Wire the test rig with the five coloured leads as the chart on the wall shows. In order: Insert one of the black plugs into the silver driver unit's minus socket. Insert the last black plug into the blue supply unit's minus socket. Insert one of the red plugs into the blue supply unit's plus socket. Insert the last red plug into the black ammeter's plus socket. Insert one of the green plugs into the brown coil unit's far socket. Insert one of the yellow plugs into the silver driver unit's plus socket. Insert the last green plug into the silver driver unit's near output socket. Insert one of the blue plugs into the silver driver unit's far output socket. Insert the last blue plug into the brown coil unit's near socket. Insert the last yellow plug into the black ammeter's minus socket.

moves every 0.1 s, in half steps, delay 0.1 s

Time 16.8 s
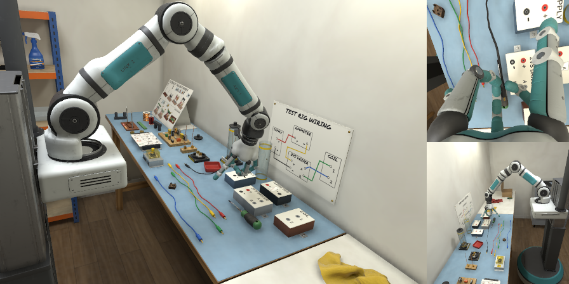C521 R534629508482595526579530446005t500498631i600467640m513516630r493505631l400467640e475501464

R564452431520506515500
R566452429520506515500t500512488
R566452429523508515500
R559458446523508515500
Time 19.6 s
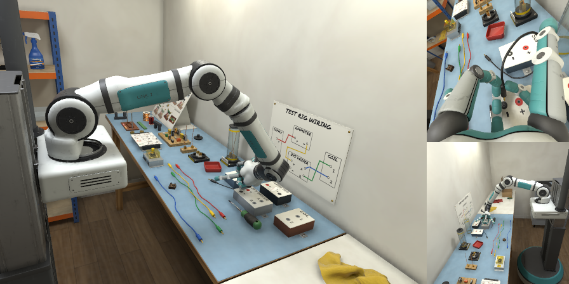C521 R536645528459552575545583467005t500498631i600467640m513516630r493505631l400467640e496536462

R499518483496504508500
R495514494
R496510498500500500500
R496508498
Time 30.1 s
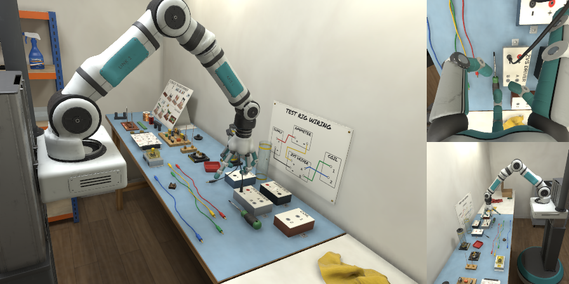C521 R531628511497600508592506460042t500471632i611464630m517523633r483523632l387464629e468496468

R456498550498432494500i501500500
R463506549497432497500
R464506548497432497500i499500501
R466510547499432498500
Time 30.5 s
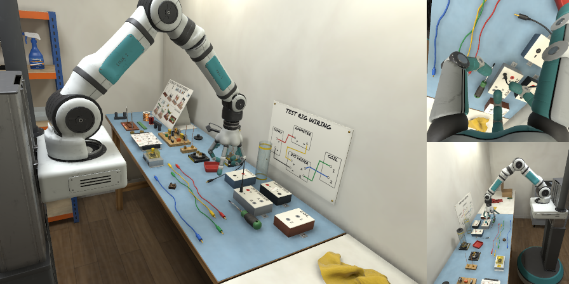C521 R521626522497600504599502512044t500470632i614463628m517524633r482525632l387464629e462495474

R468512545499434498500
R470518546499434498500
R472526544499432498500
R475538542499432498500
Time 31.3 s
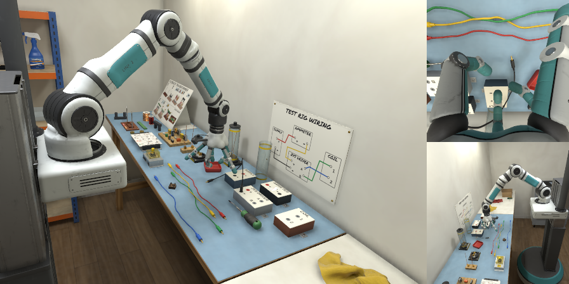C521 R509642542498600497539503592044t500470632i612463630m517524633r482525632l387464629e462507490

R502550509
R501526502502498499500
hold
hold
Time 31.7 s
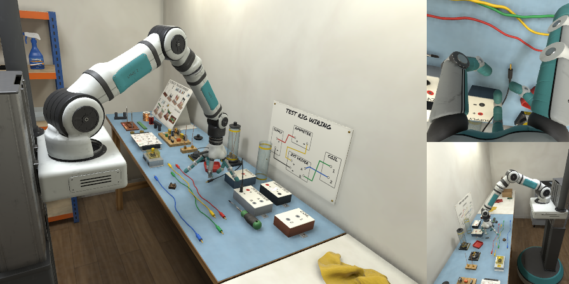C521 R510654545499600497522503597044t500470632i612463630m517524633r482525632l387464629e465515495

hold
R498502504500490500500
R498506510500478500500
R496508511500470500500
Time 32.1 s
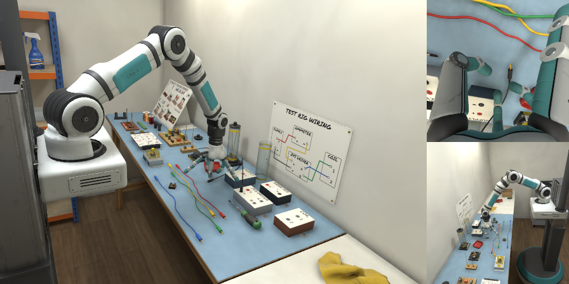C521 R509654545499600497519503598044t500470632i612463630m517524633r482525632l387464629e465516495

R495508509500466500500
R496506508502466499500
R496506508502466499500
R495506507500464500500
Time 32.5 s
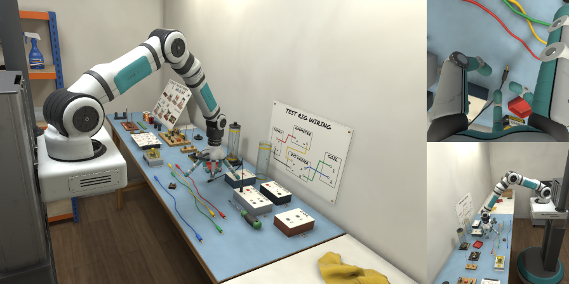C521 R509656548500600497494503600044t500470632i612463630m517524633r482525632l387464629e465518497

R495506507500464500500
R497506505502464499500
R497508505502464499500
R497508505500466500500
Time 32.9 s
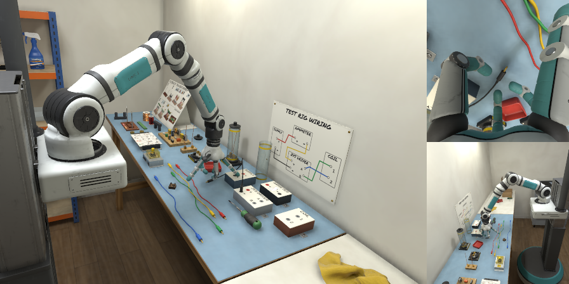C521 R508658550501600497467503594044t500470632i612463630m517524633r482525632l387464629e464520498

R497508505500466500500l499499499
R497510505500464500500l499500499
R497512505498464501500
R497514505498464501500l501502502
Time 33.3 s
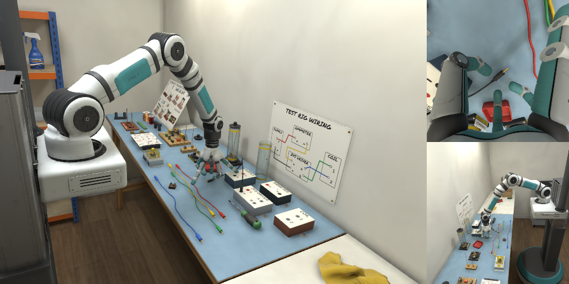C521 R508660552503600498443504582044t500470632i612463630m517524633r482525632l384461625e464521500

R495518504500466503500l503504504
R496526501498474504500
R500524500500484503500l504502504
R499518498l502500502
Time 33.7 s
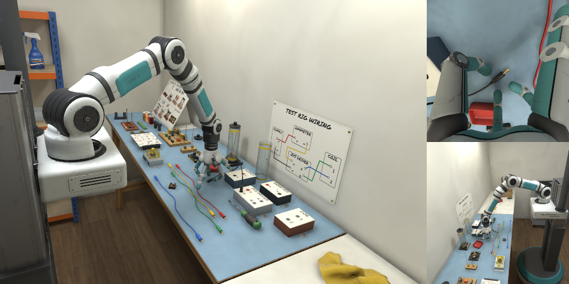C521 R507664553503600498425504566044t500470632i612463630m517524633r482525632l385463628e464524501

R499512498500498500500
hold
hold
R499500496t500499500m499499500r501499500
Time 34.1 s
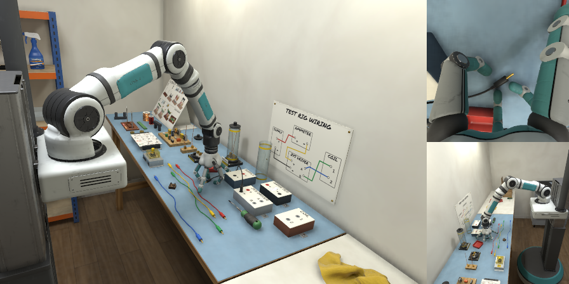C521 R507667554503600498423504563044t500470632i612463630m517524632r482524632l387463629e465527502

Rt500503500m497497500r503497500
hold
Rm498497501r503497501
Rt500504500m498496501r502497501
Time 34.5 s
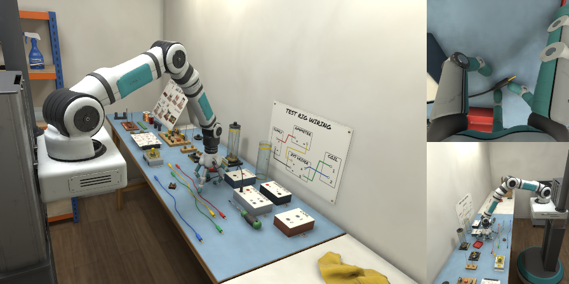C521 R507667553503600498423504564039t500472632i612463630m515522632r484522632l387463629e465527502

Rt500505500m498496501r502496501
Rm497496500r503496500
Rt500504500m497496500r503496500
Rt500504500m497496500r503496500
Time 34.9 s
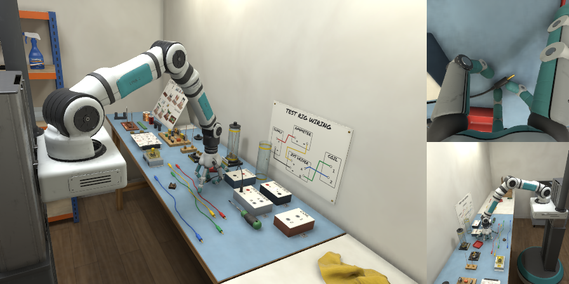C521 R507667553503600498423504564029t500477632i612463630m513518632r486519633l387463629e465527502

Rt500504500m497496500r503496500
Rt500504500m497496500r503496500
Rt500504500m497496500r503496500
Rt500505500m497496500r503496500
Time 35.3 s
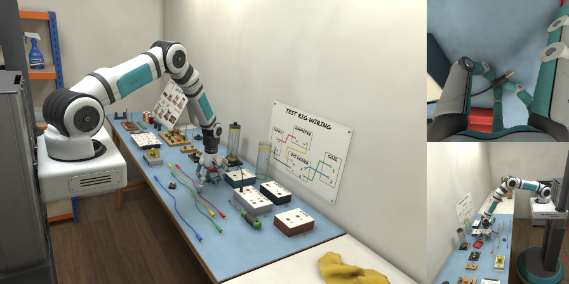C521 R507667553503600498423504564019t500481632i612463630m510513632r490514632l387463629e465527502

Rt500505500m497496500r503496500
Rt500505500m497496500r503496500
Rt500501499m499500500r500499500
Rt500505497i499500501m498497498r502497498l501500501
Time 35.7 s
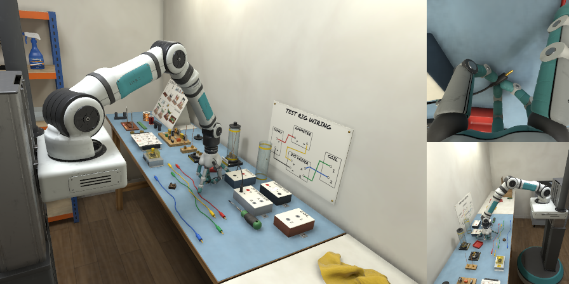C521 R507667553503600498423504564010t500486633i612463630m507509633r492510633l387463629e465527502

Rt500509494i496501504m495494495r505494495l504501504
Rt500511492i493502506m494492493r506492493l507502506
R499494498i493503506l507503506
R499488498t500509493i494502505l506502505
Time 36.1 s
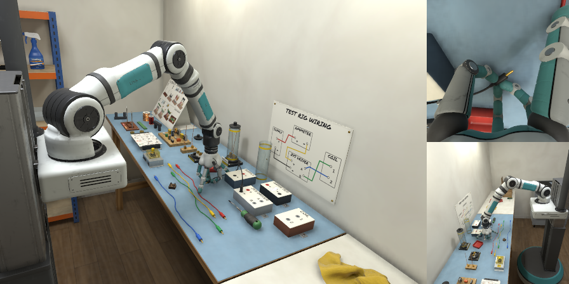C521 R507667553503600498423504564008t500487632i610464632m506509632r493510632l391464632e465527502

R499482498i494502505l506502505
R500476497i494502505l506502505
R500470497
R499468498
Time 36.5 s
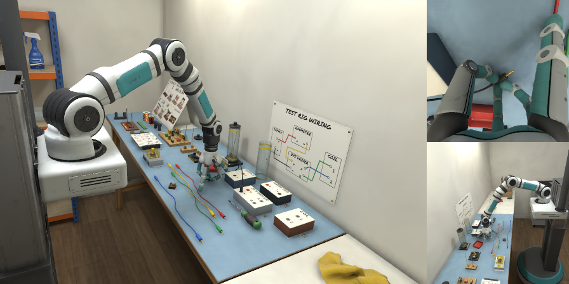C521 R507664553503600498423504564007t500488632i603466638m506509632r493510632l397467638e464524501

R499478498
hold
hold
hold
R496472501500502500500
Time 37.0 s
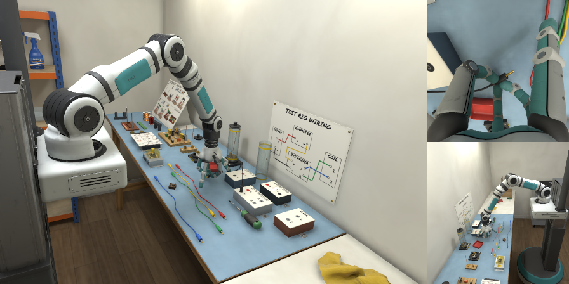C521 R507660553503600498423504564007t500488632i600467640m506509632r493510632l400468640e463522500

R490448503500508500500
R483448511501528502500t500508494m495493494r505493494
R476462518501550502500
R474476522500560500500r505494495
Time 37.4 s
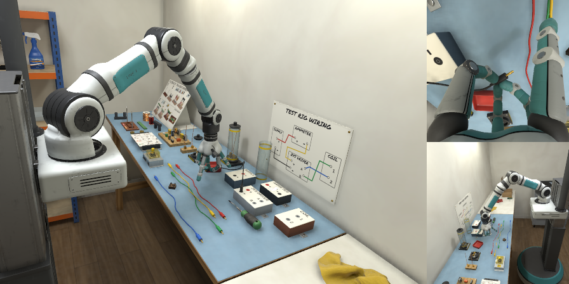C521 R505652555502600498430503571007t500488632i600467640m506509632r493510632l400468640e461516499

R475486521501562502500
R477492519503562500500t500507495m495494495
R477496519503562500500
R477498519501560502500
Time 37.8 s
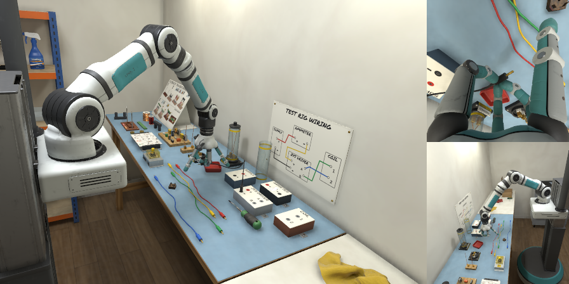C521 R500649560501600498470502595007t500488632i600467640m506509632r493510632l400468640e458515500

R479500518501560502500
R480504517500562500500
R480506517500562500500
R480508517501560502500
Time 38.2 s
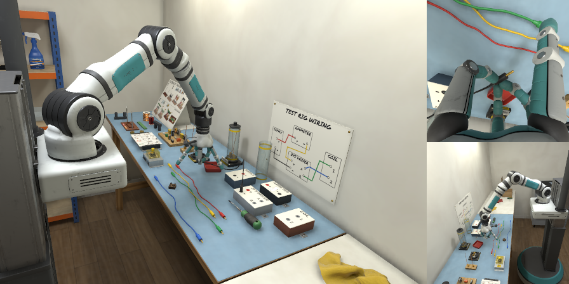C521 R495650565500600498517502599007t500488632i600468640m506509633r493510632l400468640e456517503

R482512515501560502500
R482516515500562500500
R483520514498562501500
R485528513500562503500
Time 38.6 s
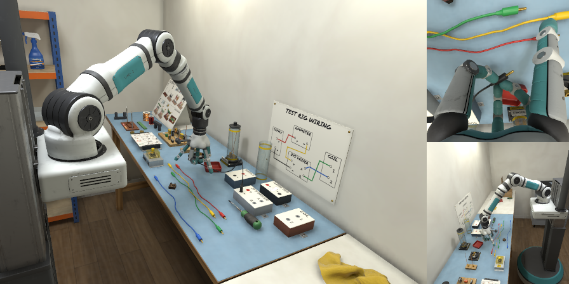C521 R491653569499600498560502580007t500488632i600468640m506509633r493510632l400468640e454520505

R487534513501558502500
R489544512500544500500
R491550508500528500500
R495538504500514500500
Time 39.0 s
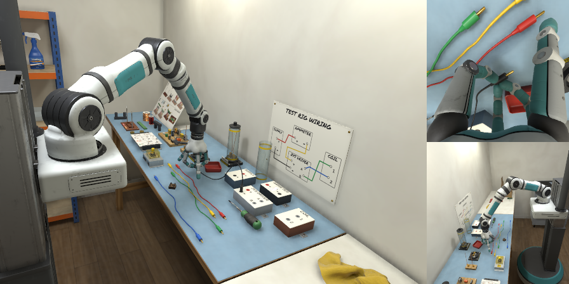C521 R488661572497600499587504549007t500488632i600468640m506509633r493510632l400468640e454527509

R498520501t500505496m496495496r503495496
R499508498t500502499m499498499r501498499
R497504497t500499500m500501500r500501500
hold
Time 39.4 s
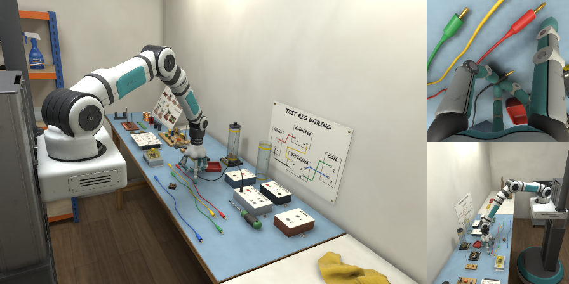C521 R487666574496600498590504543007t500488632i600467640m506509633r493510633l399467639e455532511

Rm501501500r499501500
Rt500499499
Rt500497500m502502500r498502500
Rt500493500i502500499m504506499r496505499l499500499
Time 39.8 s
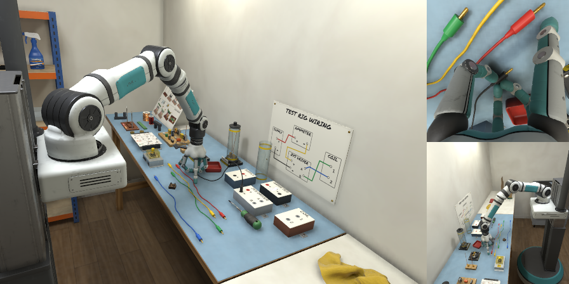C521 R487666574496600498590504543010t500487632i600467640m507510633r492511633l398467639e455532511

Ri505499496l492497494
Rt500497500i512497490r497504500
R498502494502500499500i511497490
R499500496i510497491l493498494
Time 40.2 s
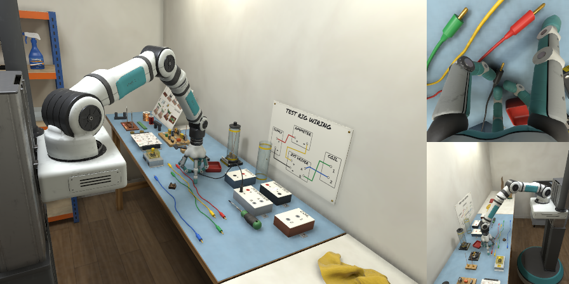C521 R487667574496600499590504543022t500480632i604466637m511515632r489515632l394465635e455532511

R499496498t500498501i505498495m502502501r499502501l495499496
R499486498t500494500i503499497m503505500r496505500
R500476497t500491500m505507500r495507500
R500480497t500492500m505507500r495507500
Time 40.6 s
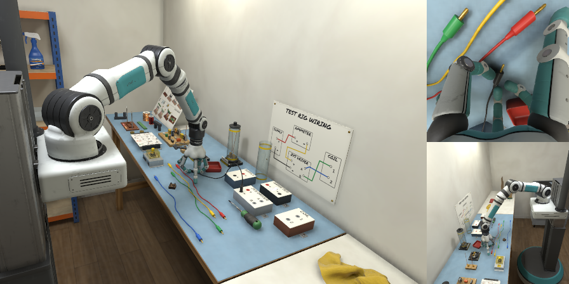C521 R487666573497600499590503543027t500478633i609465632m513517633r487518633l388464630e455531511

hold
Ri502499498
Rt500499500
hold
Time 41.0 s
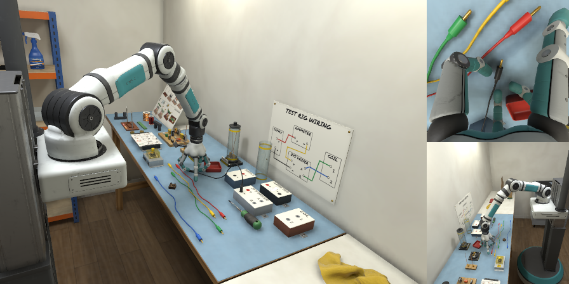C521 R487664573497600499590503543043t500471633i609465633m517524632r483524633l387464629e454529510

Ri504499496
hold
R499492496500498500500
R499472496500490500500i502499498
